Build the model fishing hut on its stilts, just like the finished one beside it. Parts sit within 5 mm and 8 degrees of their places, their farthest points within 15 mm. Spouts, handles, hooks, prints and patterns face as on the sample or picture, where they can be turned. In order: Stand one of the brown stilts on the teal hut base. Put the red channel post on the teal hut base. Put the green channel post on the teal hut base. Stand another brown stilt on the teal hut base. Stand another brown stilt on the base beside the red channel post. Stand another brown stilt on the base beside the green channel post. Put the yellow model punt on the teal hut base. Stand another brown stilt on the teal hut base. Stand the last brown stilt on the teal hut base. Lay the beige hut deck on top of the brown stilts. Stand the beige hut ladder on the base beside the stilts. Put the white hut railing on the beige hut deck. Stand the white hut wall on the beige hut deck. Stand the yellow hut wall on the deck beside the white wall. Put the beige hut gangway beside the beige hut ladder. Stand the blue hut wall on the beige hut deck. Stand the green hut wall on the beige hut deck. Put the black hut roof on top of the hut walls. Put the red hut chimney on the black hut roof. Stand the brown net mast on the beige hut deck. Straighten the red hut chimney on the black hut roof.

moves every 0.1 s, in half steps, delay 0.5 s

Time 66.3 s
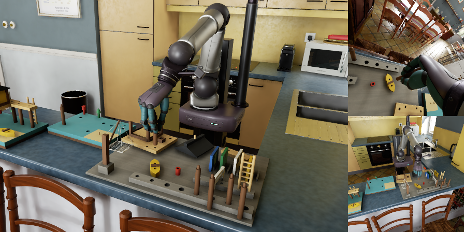C521 R488582445500600500429500429005t515535624i523554625m506556626r490542556l478542551e543505543

R380506606t499512496i500495498m499492496
R378510602t499511496i500496498
R378516599500502500500
R380522593t500512496i499496499m500491496
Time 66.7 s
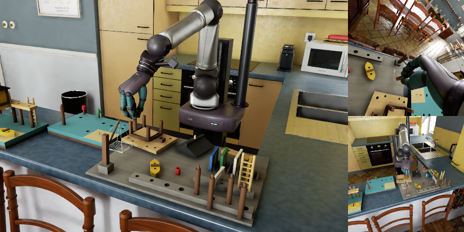C521 R467580467501600500429500430005t515535624i523554625m506556626r490542556l478542551e536500555

R387528586499502502500t499510496i499497499m500492496
R399534573t500512496i499496499m500491496
R415538560t500514495i498495498m500490495
R438540545t500516495m500489495
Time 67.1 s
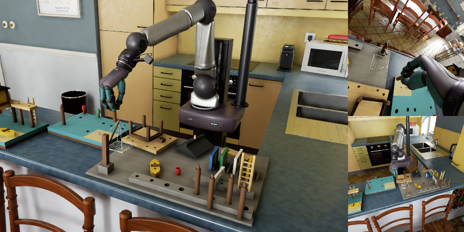C521 R450581482500600501428501430004t515536624i524553625m506556626r490542556l478542551e531501557

R458538530t499510497i499497499m500492496r500501500
R478532518
R491522508
hold
